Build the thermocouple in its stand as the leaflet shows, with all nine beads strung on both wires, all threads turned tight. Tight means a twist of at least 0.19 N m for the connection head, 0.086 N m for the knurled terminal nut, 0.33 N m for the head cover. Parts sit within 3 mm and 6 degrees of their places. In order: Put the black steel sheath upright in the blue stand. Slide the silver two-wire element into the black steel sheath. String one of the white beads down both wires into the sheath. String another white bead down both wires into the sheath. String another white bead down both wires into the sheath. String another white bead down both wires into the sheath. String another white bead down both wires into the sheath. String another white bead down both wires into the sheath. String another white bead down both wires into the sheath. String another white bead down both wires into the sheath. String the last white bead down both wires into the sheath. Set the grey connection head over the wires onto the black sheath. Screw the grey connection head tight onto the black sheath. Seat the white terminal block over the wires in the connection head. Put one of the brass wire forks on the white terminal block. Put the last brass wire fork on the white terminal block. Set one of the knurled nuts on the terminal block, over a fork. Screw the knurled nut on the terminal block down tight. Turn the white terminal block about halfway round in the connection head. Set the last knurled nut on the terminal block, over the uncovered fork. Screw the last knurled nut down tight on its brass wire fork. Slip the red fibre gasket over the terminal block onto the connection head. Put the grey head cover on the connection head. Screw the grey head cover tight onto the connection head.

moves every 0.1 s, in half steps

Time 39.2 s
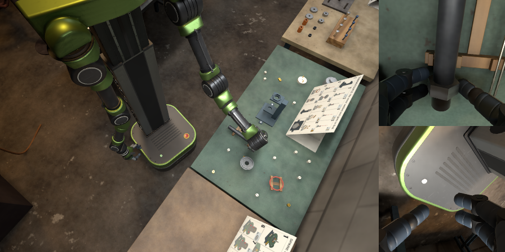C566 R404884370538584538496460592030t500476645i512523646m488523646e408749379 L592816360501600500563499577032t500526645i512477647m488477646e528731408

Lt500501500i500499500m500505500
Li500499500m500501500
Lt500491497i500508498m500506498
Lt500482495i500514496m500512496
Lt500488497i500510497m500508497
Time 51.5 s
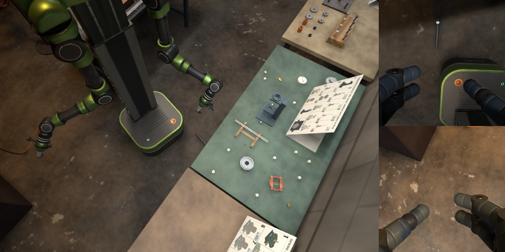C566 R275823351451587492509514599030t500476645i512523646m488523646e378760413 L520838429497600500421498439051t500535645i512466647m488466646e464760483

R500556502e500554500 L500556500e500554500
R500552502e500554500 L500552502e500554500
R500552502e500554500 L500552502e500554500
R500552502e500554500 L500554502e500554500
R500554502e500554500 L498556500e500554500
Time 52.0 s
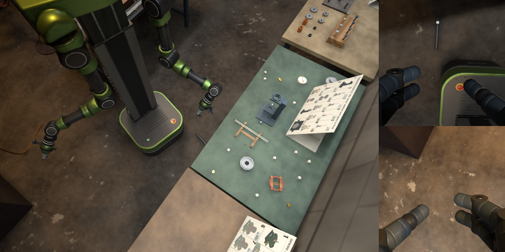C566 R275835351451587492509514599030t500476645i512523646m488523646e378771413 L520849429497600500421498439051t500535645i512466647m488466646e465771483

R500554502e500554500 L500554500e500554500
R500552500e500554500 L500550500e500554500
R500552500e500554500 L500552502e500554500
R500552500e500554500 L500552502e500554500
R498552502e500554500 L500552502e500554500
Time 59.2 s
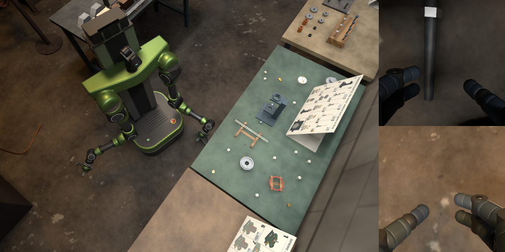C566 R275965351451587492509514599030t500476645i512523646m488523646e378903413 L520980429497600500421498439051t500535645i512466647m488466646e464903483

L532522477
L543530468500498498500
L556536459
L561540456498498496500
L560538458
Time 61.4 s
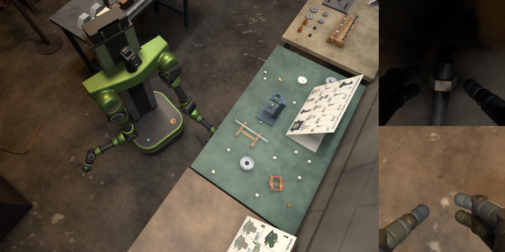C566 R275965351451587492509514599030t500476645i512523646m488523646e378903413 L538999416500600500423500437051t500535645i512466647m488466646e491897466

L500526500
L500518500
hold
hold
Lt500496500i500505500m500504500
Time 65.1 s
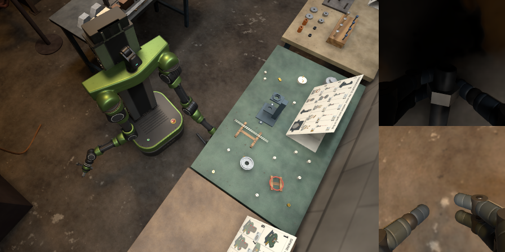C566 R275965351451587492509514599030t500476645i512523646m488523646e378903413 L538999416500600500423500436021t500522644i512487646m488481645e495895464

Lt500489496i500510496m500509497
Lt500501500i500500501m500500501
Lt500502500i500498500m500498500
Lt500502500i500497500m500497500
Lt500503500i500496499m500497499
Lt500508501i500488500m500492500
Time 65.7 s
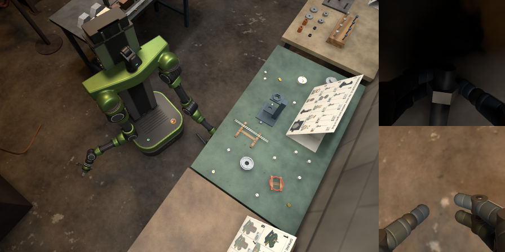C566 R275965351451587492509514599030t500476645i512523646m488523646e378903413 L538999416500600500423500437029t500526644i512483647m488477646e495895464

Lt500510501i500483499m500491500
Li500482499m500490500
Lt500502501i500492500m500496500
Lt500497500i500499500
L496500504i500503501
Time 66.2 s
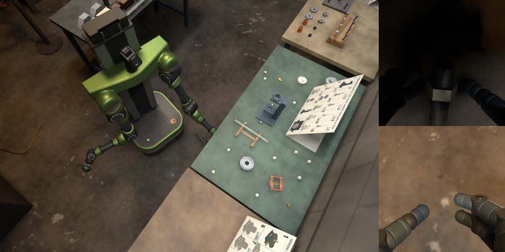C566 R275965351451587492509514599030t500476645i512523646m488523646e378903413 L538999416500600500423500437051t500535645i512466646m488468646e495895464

L491498509t500498500m500501500
L486498517
L484498521
L482498522
L484498521
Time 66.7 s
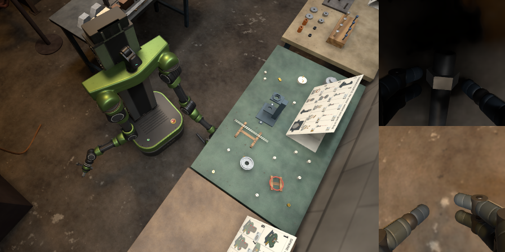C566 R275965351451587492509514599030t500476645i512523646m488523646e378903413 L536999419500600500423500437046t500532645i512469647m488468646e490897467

L487498515
hold
L496500504
hold
hold
hold
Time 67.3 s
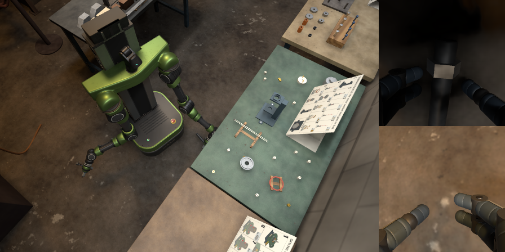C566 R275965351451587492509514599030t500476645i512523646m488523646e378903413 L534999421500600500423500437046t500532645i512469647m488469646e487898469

hold
hold
L500500500
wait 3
L500498502t500498500i500502500m500501500
Lt500491498i500507498m500506499
Lt500495500i500505500m500504500
L500500502t500496500i500505500m500504500
Lt500497501i500503501m500503501
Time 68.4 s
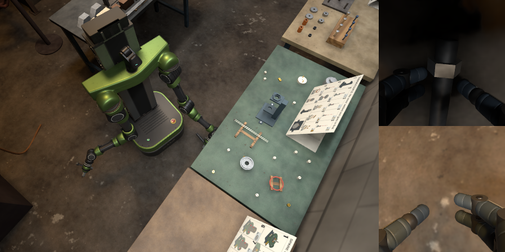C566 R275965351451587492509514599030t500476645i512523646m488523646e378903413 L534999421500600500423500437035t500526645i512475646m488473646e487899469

Li500504501m500504501
Lt500496500i500505500m500504500
Lt500496500i500505500m500505500
Lt500496500i500506500m500505500
Lt500496500i500505500m500505500
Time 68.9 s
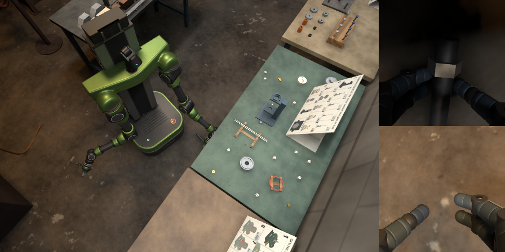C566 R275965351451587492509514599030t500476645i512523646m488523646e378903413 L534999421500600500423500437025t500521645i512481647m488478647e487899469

Lt500496500i500505500m500505500
Lt500501500i500503500m500505500
Lt500501500i500501499m500505500
Lt500495498i500505498m500503499
L500498500t500484494i500512495m500509496
Lt500476489i500518493m500516493
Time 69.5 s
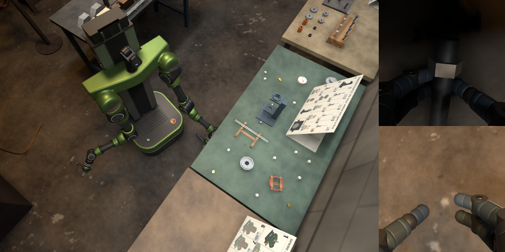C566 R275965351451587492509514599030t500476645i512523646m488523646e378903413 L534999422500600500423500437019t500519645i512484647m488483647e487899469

Lt500475488i500520491m500518492
Lt500477489i500521491m500519492
Lt500478490
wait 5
L502496500
hold
hold
L498478502489502491500
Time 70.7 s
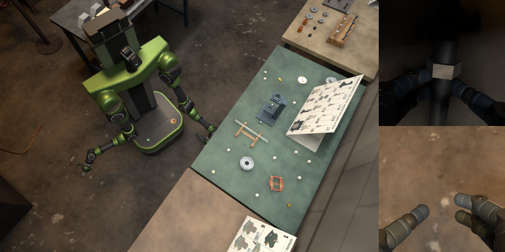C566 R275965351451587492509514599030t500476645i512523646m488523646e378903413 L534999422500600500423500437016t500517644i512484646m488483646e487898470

L496456504478502482500
L491436509466500475500
L491424509461500468500
L491420509459500466500
L493420507457500464500t500479491m500520491
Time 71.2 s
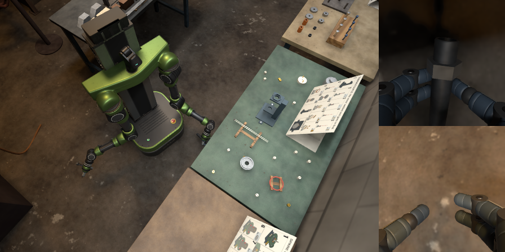C566 R275965351451587492509514599030t500476645i512523646m488523646e378903413 L533991422517596478422499437016t500517644i512484646m488483646e468903482

L497428508457502464500
L499436508459506466500
L501444506459510468500
L502450504461514470500
L502456504461516470500
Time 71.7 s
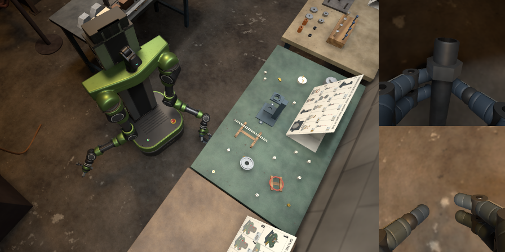C566 R275965351451587492509514599030t500476645i512523646m488523646e378903413 L534977423537577447418500442016t500517644i512484646m488483646e453903488

L506458503459518472500
L504462502458520474500
L508464501458520474500
L508468499456518476500
L508470499456518476500
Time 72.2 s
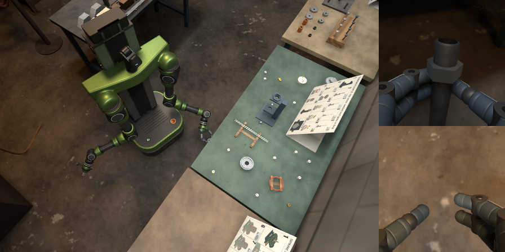C566 R275965351451587492509514599030t500476645i512523646m488523646e378903413 L535969422540549423411500454016t500517644i512485646m488484646e452903486

L506468499456518478500
L506462497456518480500
L507454495456518482500
L507448493456516482500
L507440493457516484500
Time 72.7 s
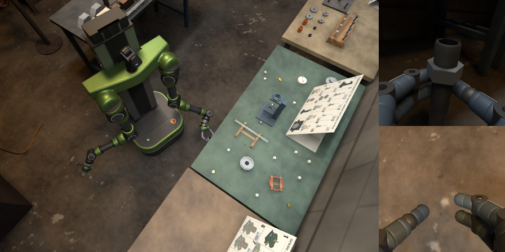C566 R275965351451587492509514599030t500476645i512523646m488523646e378903413 L536961421535519408407500465015t500517644i512485646m488484646e462903485

L507436493461514486500
L505432494473510491500i500518492
L501434494484506494500
L498452496496502498500
L498472500502500500500
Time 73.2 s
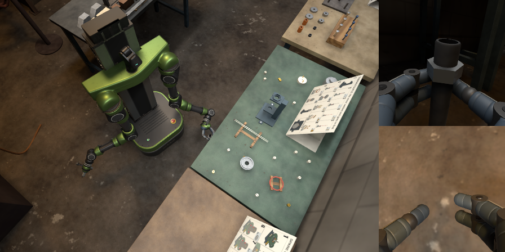C566 R275965351451587492509514599030t500476645i512523646m488523646e378903413 L537948419529501404404500471015t500517644i512485646m488484646e464903484

hold
L500494502
hold
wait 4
L500500500
hold
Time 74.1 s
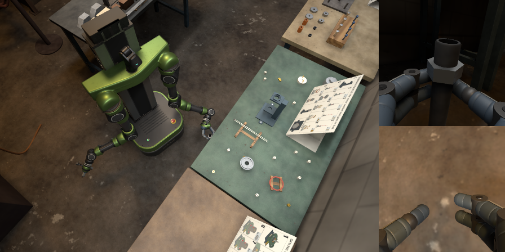C566 R275965351451587492509514599030t500476645i512523646m488523646e378903413 L537947420529502404404500471015t500517644i512485646m488484646e463903485

hold
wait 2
R500494500 L500494500
R500486500e498486500 L500484500e500486500
R500474500e498472500 L500472500e502472500
R498460500e498458500 L500458500e502458500
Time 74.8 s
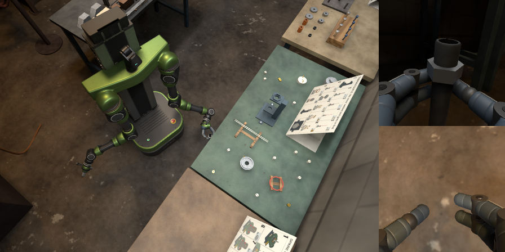C566 R275963351451587492509514599030t500476645i512523646m488523646e379901413 L537945420529502404404500471015t500517644i512485646m488484646e463901485

R498450500e500452500 L500448502e500452500
R500438500e500448500 L500438502e496448500
R500434500e502446500 L500434502e494446501
R500438500e502446500 L500436500e496446500
R500444500e500446500 L500442500e498446500
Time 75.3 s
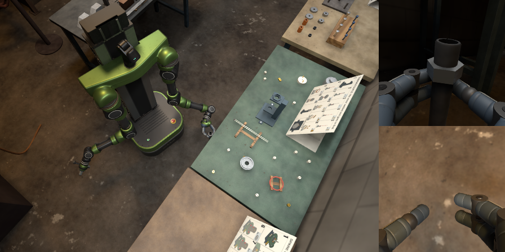C566 R275951351451587492509515599030t500476645i512523646m488523646e379891413 L537933420529502404404500471015t500517644i512485646m488484646e462891485

R500446500e500446500 L498444500e500446500
R500446500e500446500 L500444500e500446500
R500448500e500446500 L500444500e502446500
R500446502e500446500 L500444500e500446500
R500444502e500446500 L500442500e500446500
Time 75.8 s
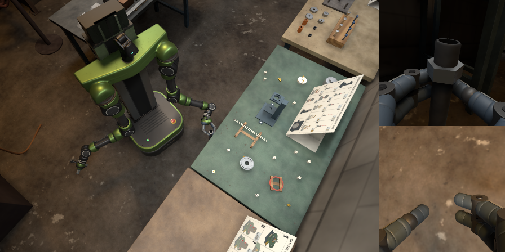C566 R275939351451587492509514599030t500476645i512523646m488523646e379879413 L537922420529502404404500471015t500517644i512485646m488484646e462879485

R500446502e500446500 L500444500e500446500
R500446500e500446500 L500444502e500446500
R500448500e500446500 L500446502e502446500
R500446500e500446500 L500444502e502446500
R500446500e500446500 L500444500e502446500
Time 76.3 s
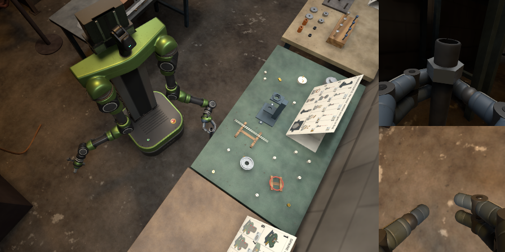C566 R275929351451587492509514599030t500476645i512523646m488523646e379868413 L537912420529502404404500471015t500517644i512485646m488484646e462868485

R500446500e500446500 L500444500e502446500
R500446500e500446500 L500444500e500446500
R498446500e500446500 L498444500t500480492i500518493m500520491e500446500
R498444500e500446500 L498444500e500446500
R498444502e500446500 L500444500e500446500
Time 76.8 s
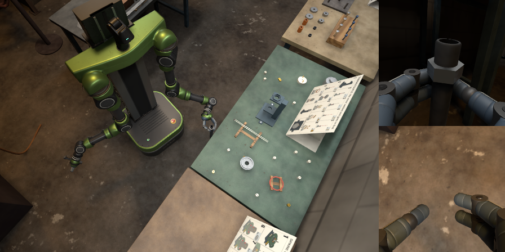C566 R275918351451587492509514599030t500476645i512523646m488523646e379857413 L537901420529502404404500471015t500517644i512486646m488484646e462857485

R500446502e500446500 L500444502e502446500
R500452502e500446500 L500450502e504446500
R500462500e498448500 L500460502e508448499
R500474500e498464500 L500474500e508464499
hold
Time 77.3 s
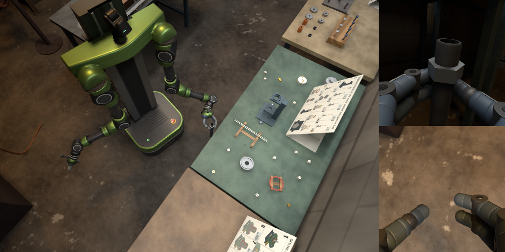C566 R275908351451587492509514599030t500476645i512523646m488523646e378846413 L537890420529502404404500471015t500518644i512486646m488485645e463846485

hold
hold
hold
L498494502
R500492500e500492500 L500488502e498492500
R500484500e500484500 L500480502e500484500
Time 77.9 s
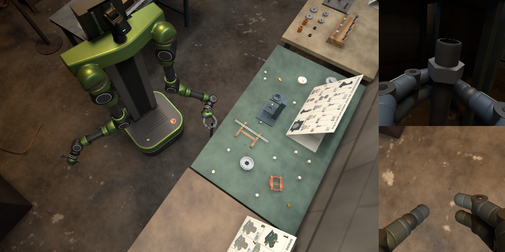C566 R275907351451587492509514599030t500476645i512523646m488523646e378845413 L536890420529502404404500471015t500518644i512486646m488485645e463845485

R500474500e500474500 L500472500e502474500
R500466502e500466500 L500466500e502466500
R500458502e500458500 L500458500e502458500
R500450502e500452500 L500450500e500452500
R500444500e500448500 L500442502e498448500
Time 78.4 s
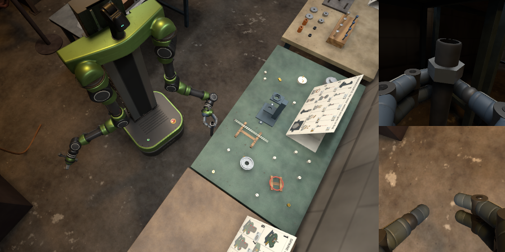C566 R275901351451587492509514599030t500476645i512523646m488523646e378838413 L537883420529502404404500471015t500518644i512486646m488485645e463838485

R498436500e500446500 L498434502e494446501
R498434500e500446500 L498432502e494446501
R500436500e500446500 L500434500e496446500
R500442502e500446500 L500440500e500446500
R500446502e500446500 L500442500e500446500
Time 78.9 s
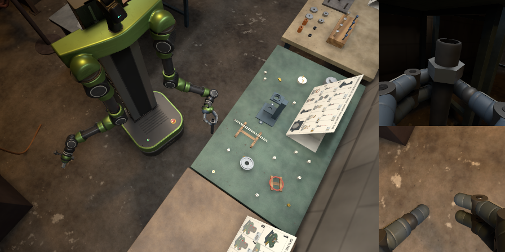C566 R275888351451587492509514599030t500476645i512523646m488523646e379827413 L537871420529502404404500471015t500518644i512486646m488485645e462827485

R500446502e500446500 L500444502e500446500
R500446500e500446500 L500442502e500446500
R500446500e500446500 L500446502e502446500
R500446500e500446500 L500444500e500446500
R498446502e500446500 L500446500e502446500
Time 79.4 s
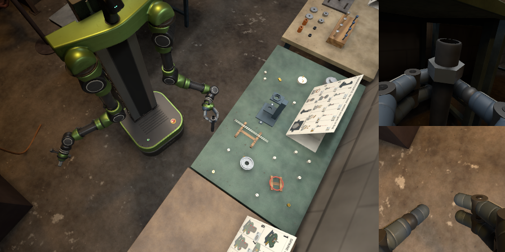C566 R275876351451587492509514599030t500476645i512523646m488523646e379816413 L537858420529502404404500471015t500518644i512486646m488485645e462816485

R498444502e500446500 L500442500e500446500
R498446502e500446500 L500444502e500446500
R500446500e500446500 L500444502t500478491i500517493e500446500
R500444500e500446500 L498442502e500446500
R500444500e500446500 L498442500e500446500
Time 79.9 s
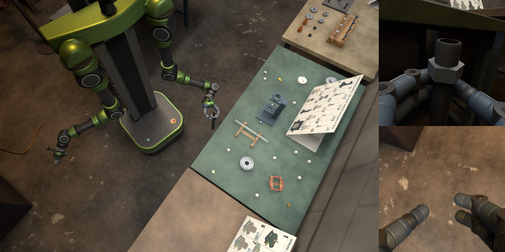C566 R275864351451587492509514599030t500476645i512523646m488523646e379804413 L537847420529502404404500471015t500518644i512486646m488485645e462804485

R500446502e500446500 L498444500e500446500
R500448502e500446500 L500446500e502446500
R500446502e500446500 L500444502e500446500
R500444500e500446500 L500442502e500446500
R500446500e500446500 L500444502e500446500
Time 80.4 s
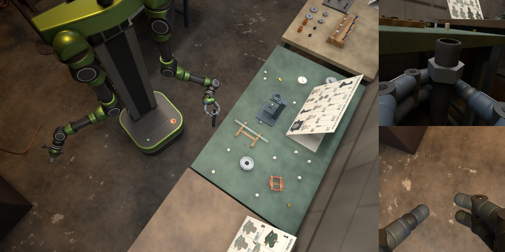C566 R275853351451587492509514599030t500476645i512523646m488523646e379793413 L537836420529502404404500471015t500518644i512486646m488485645e462793485

R500444500e500446500 L500442502e500446500
R498446502e500446500 L500444500e502446500
R498444502e500446500 L500442500e500446500
R498448502e500446500 L500446500e502446500
R500446500e500446500 L500444502e500446500
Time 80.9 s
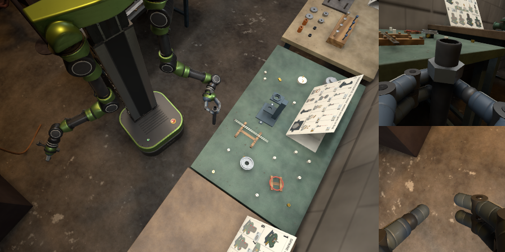C566 R275843351451587492509514599030t500476645i512523646m488523646e379782413 L537825419529502404404500471015t500518644i512486646m488485645e462782485

R500446500e500446500 L500444502e500446500
R500444500e500446500 L498444502e500446500
R500446502e500446500 L498446502e500446500
R500446502e500446500 L498444502e500446500
R500446502e500446500 L500444502e500446500
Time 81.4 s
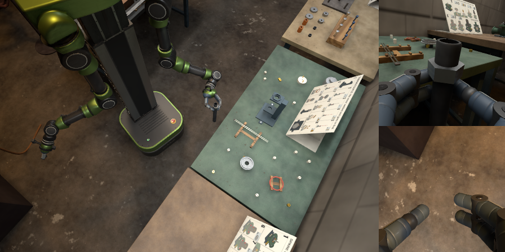C566 R275832351451587492509514599030t500476645i512523646m488523646e379771413 L537814420529502404404500471015t500518644i512486646m488485645e462771485

R500446502e500446500 L500444500e502446500
R498446502e500446500 L500444500e502446500
R498444502e500446500 L500442500e500446500
R498446500e500446500 L500444502e500446500
R500448500e500446500 L498446502e502446500
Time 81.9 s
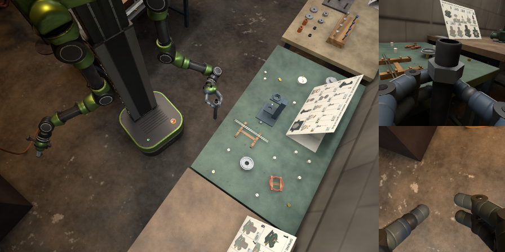C566 R275820351451587492509514599030t500476645i512523646m488523646e379759413 L537803419529502404404500471015t500518644i512486646m488485645e462759485

R500454500e498446500 L498452502e504446500
R500460502e498448500 L500458502e508448499
R500468502e498460500 L500466502e506460499
R500476502e500472500 L500476502e504472500
L500484502
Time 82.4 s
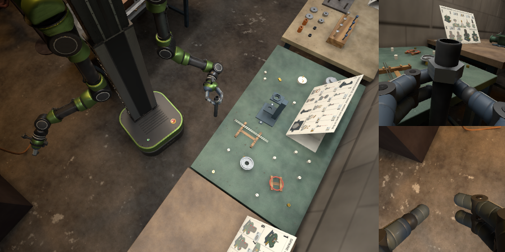C566 R275812351451587492509514599030t500476645i512523646m488523646e378750413 L537794420529502404404500471015t500518644i512486646m488485645e463750485

hold
hold
L498496500
hold
hold
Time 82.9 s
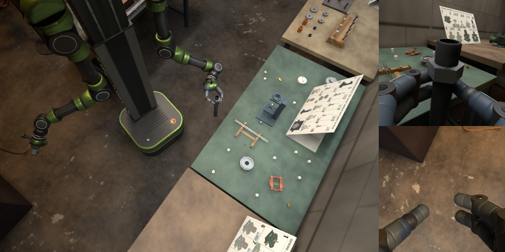C566 R275811351451587492509514599030t500476645i512523646m488523646e378749413 L537793419529502404404500471015t500518644i512486646m488485645e463749485

hold
R506510505500500496500 L500480502
R513526507503500492500 L500460502
R525550512505500488500 L500428502
R536570518508500485500 L500400502
R550590525510500479500 L508374505498502500500
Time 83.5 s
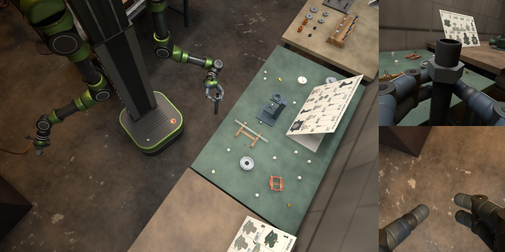C566 R279818353456589494510512599030t500476645i512523646m488523646e378749413 L537784420530502404404500470015t500518644i512486646m488485645e458749485

R561602530512498475500 L522362506
R569608535513498473500 L549386513
R575608537513500473500 L571424515
R580604542515500473500 L573460515
R586600545515500473500 L561482512
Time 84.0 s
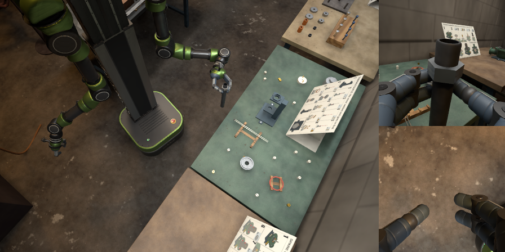C566 R293840360473596502511501599030t500476645i512523646m488523646e378749413 L547764421529502404404500471015t500518644i512486646m488485645e463749485

R588596547515500473500 L537494508500498500500
R590592547513500473500 L516496506
R594588549513500473500
R597584552515500473500
R601578554515500473500
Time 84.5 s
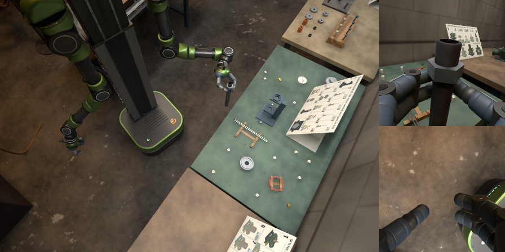C566 R313860370491599512510489599030t500476645i512523646m488523646e378749413 L551763422529502404404500471015t500518644i512486646m488485645e467749484

R603572556515500473500
R605568558515500473500
R607562559515500473500
R609556561515500473500
R611552561515500471500
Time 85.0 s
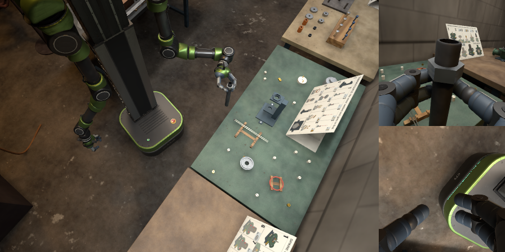C566 R336874382510597523506477597030t500476645i512523646m488523646e379749413 L551763422529502404404500471015t500518644i512486646m488485645e467749484

R614546563515500471500
R614540565515500473500
R616534568515500473500
R614528565515500473500
R605520560512500475500
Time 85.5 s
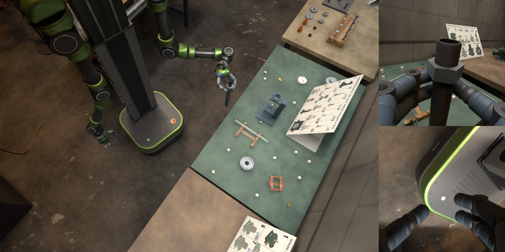C566 R358882394526591532501467594030t500476645i512523646m488523646e378749413 L551763422529502404404500471015t500518644i512486646m488485645e467749484

R591514553510500479500
R570510541508500485500
R549508529507500489500
R527504517
hold
